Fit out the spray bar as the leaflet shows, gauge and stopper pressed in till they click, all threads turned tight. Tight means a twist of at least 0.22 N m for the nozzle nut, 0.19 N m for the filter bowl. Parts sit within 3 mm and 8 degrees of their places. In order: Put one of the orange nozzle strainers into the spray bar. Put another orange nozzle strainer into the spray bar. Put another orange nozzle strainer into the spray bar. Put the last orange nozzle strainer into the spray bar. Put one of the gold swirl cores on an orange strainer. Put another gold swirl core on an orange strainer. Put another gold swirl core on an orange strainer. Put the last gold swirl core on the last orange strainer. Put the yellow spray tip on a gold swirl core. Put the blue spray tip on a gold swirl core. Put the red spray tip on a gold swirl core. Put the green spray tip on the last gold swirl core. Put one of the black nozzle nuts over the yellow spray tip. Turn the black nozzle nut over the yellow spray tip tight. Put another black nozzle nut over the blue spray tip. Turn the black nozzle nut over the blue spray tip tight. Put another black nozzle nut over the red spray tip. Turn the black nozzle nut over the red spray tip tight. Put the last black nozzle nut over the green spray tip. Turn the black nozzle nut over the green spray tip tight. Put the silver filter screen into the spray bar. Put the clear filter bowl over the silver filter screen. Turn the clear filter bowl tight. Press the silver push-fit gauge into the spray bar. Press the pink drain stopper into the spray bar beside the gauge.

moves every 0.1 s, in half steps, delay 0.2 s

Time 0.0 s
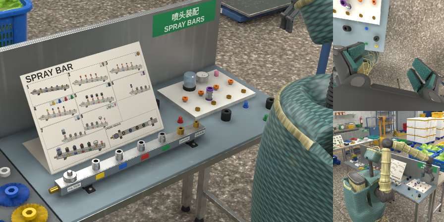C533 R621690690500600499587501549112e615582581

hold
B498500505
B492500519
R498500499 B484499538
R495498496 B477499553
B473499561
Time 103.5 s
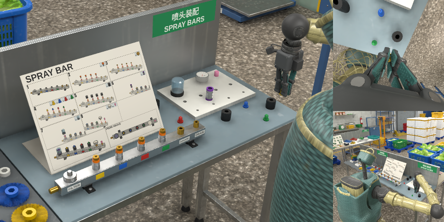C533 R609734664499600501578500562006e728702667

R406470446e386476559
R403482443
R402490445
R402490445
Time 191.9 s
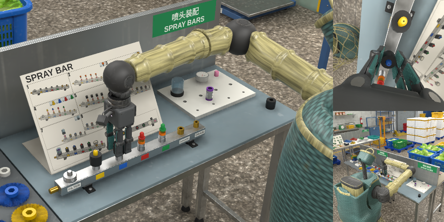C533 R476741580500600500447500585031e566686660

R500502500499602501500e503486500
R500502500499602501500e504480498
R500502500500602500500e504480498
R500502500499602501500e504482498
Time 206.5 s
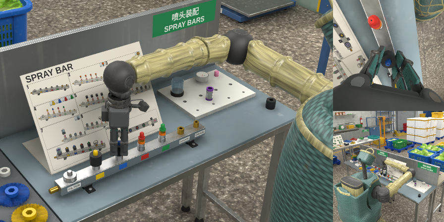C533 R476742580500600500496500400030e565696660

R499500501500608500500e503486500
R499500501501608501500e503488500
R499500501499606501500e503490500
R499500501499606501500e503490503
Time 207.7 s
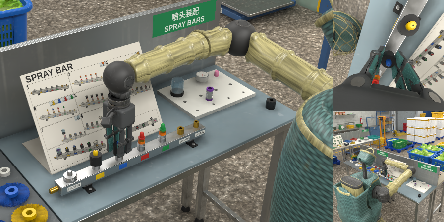C533 R476742580500600500432501573030e565688660

hold
R499498501501544501500e501498501
R499498501501588501500e503488500
R499498501500604503500e504480498
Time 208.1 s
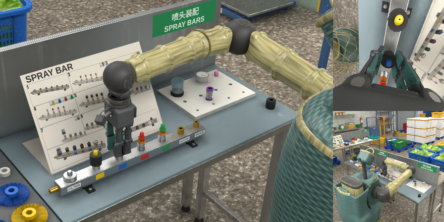C533 R476742580500600500446501584030e566687660

R499498501500606503500e504478498
R499498501501606501500e503482500
R499498501501606501500e503482500
R500498500501606501500e504478498
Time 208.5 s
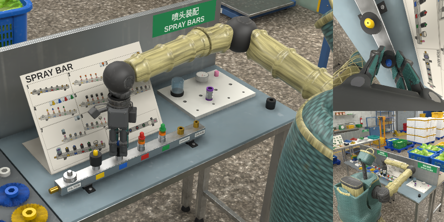C533 R476742580500600500513500599030e566684659

R499498501501606501500e504474496
R499498501501606501500e504474496
R499498501501606501500e503478497
R499498501501606501500
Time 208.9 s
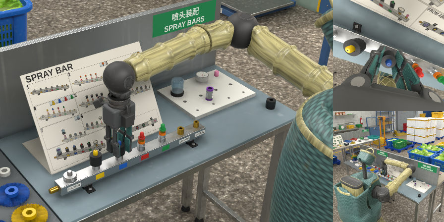C533 R476742580500600500579500561030e566680659

R499496501501600501500e504472496
R499496501501572501500
R499496501501540501500
R499496501501518501500
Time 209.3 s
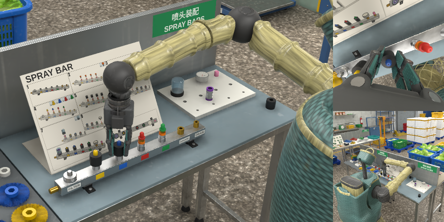C533 R476742580500600500599500489030e567675658

hold
hold
R499496501501500501511
hold
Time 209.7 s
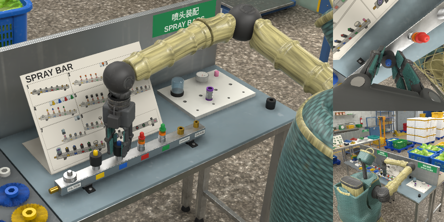C533 R476742580500600500595499470030e567673657

hold
R501500499
R501500499500494500500
R500500500500472500500e499516504
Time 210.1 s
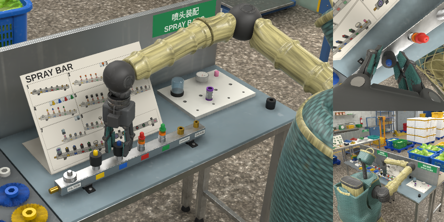C533 R476742581500600500595500470041e567673657

R500500500500446500500
R500502500500420500500e499520504
R501500499500404500500e499520504
R501500499501396499500e496526504
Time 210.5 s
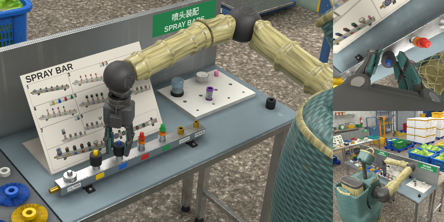C533 R476742581500600500600500490041e567675658

R500500500501394499500e496526504
R499500499500394500500e497522503
R500500500500396500500e499516501
R500500500501396501500e497520503
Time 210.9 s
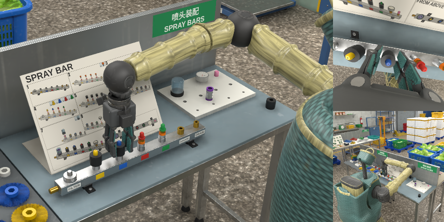C533 R476742581500600500580500561041e566680659

R500500500501394501500e497520503
R500500500501394499500e497514500
R501500499501394499500e497516500
R499498499501396499500e497514500
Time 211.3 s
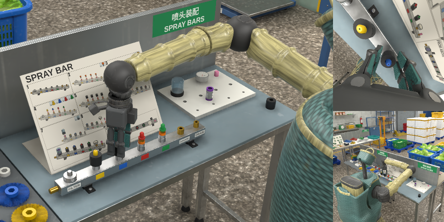C533 R476742581499600500514500599041e566684660

R500500500500396500500e499514501
R500500500500394500500e499514501
R500500500500394500500e499514501
R500500500501396499500e497516500
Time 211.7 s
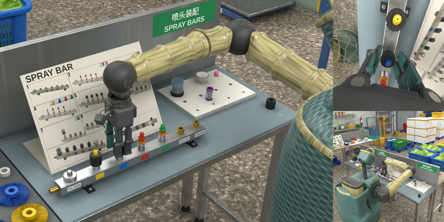C533 R476742581500600500440500580041e566687660

R501500499503396500500e497516500
R500500500501396501500e499514501
R500500500500394500500e499514501
R500500500500394500500e499510499
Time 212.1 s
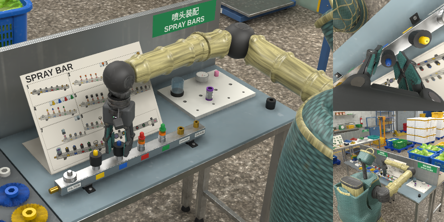C533 R476742581500600500401500515041e565691660

R500500497500396500500e499508499
R501498499501396499500e499508499
R500498500501396499500e497512500
R500502500500396500500e497514500
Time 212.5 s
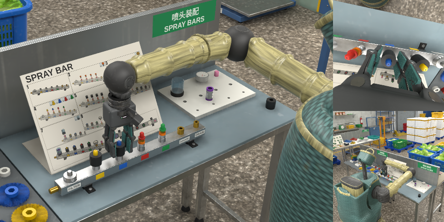C533 R476742581500600500420500440041e565693660

R500500500500394500500e500506500
R501502499500394500500e499508499
R500498500500400500500e499506499
R500498500500428500500
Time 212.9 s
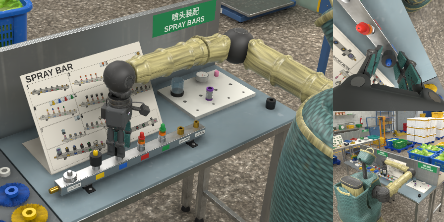C533 R476742581500600500485500401041e565695660

R500502500500462500500e499504499
R499498499500484500500
R499500499
hold
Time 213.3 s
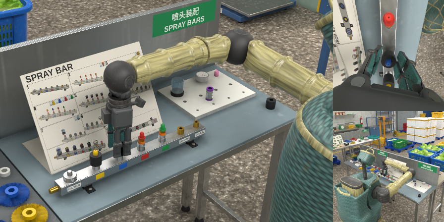C533 R476742581500600500538500407041e565696660

R500500500501500501482
hold
hold
hold
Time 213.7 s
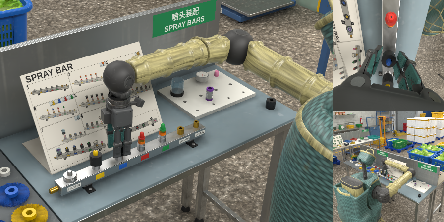C533 R475742581500600500540500408041e565696660

R499500501500506500500
R499500501500528500500e499504501
R499500501500554500500
R500500500500580500500e500496500
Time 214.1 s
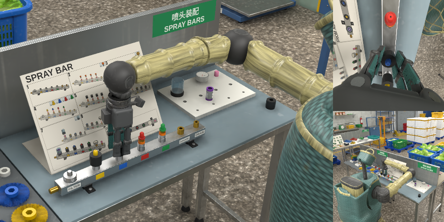C533 R476742580500600500539500408031e565696660

R500500500500598500500e501494499
R500500500500604500500e503490500
R500500500499606501500e501494501
R500498500499606501500e503492503
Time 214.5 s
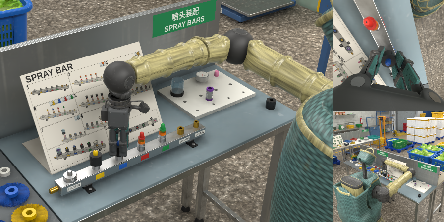C533 R476742580500600500486500401031e565695660

R500498500499606501500e503492503
R500498500499606501500
R500498500499604501490e506486502
R500498500499606501500e506492502
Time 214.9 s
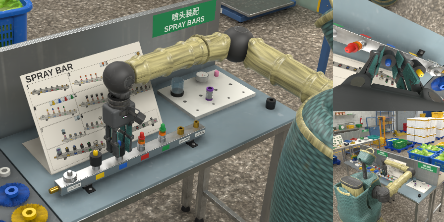C533 R476742580500600500420501440031e565693660

R500498500500606503500e504490501
R500498500500606503500e504490504
R500498500500606503500e504490504
R500498500500604503500e506484502
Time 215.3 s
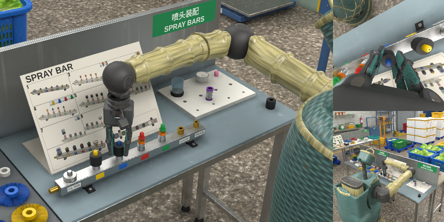C533 R476742580501600500401501514031e565691660

R500498500500598503500e504486501
R500498500500562503500
hold
R500498500500504503500
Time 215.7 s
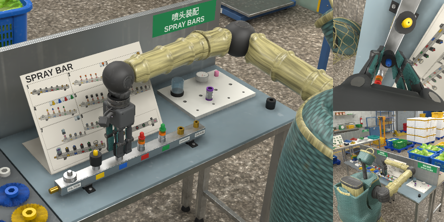C533 R476742580501600499438501579031e565688660

hold
hold
R500498500500542503500e503490500
R500498500500586503500e503488500
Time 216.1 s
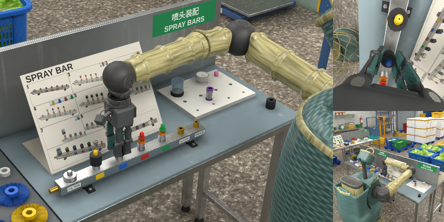C533 R476742580501600499447501585031e565688660

R499498501501604501500e503486500
R499498501503604503500e504478498
R499498501503606503500e504478498
R499498501501606501500e503476497
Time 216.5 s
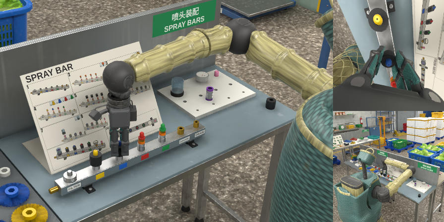C533 R476742580501600499494501600031e566686660

R499498501501606501500e503474497
R499496501501606501500e501476496
R499496501501606501500e501478496
R499496501501606501500e502472494
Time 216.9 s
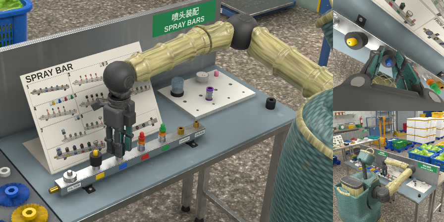C533 R476742580500600499566501575031e566682659

R499496501501604501500e501472493
R499496501501600501500e501474493
R499496501501572501500
R499496501503540500500
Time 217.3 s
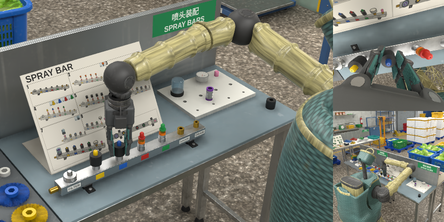C533 R476742580500600499600500507031e567677658

R499496501500520500500
R499496501500510500500
hold
hold
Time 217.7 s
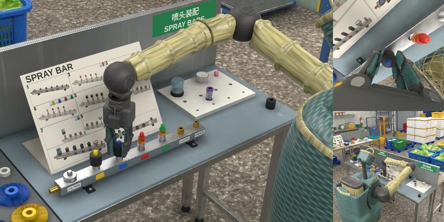C533 R476742580500600500596500473031e567674658

R499496501500504500521
hold
hold
hold
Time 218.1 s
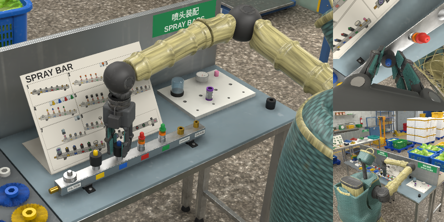C533 R476742580500600500596500472031e567674658

R500496500
R500488500e500498500
R501470499e503492500
R501452499e505480497
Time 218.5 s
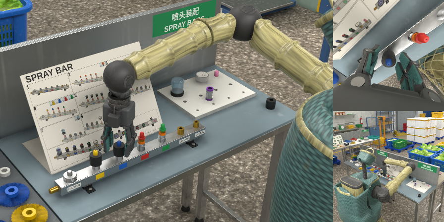C533 R476741581500600500596500471052e567673658

R507436507500498500500e513470501
R518428519500496500500e526466510
R536440540501492501500e546474527
R556466560501484501500e568488547
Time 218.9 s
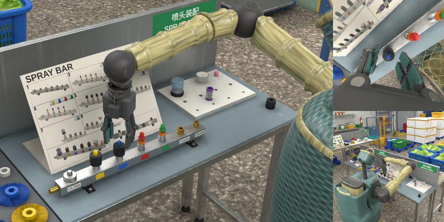C533 R476732581500600500596500471052e569670658

R568488577500478500500e581502559
R572506582500478500500e586516563
R573516581500480500500e589524560
R571520579500480500500e590526556
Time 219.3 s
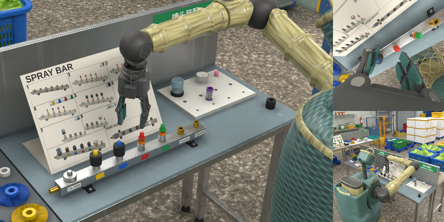C533 R487723593499600500598501481052e582666666

R573520581501480499500e594524551
R573518581501480499500e593524545
R571520579501480499500e596528542
R570520581501480501500e599526537
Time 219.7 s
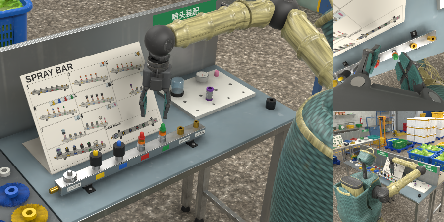C533 R503727610498600500600502497052e602672679

R566520582501480501500e598526531
R559520587501478499500e592526526
R542522594501476499500e581530521
R522526599501472501500e560530513
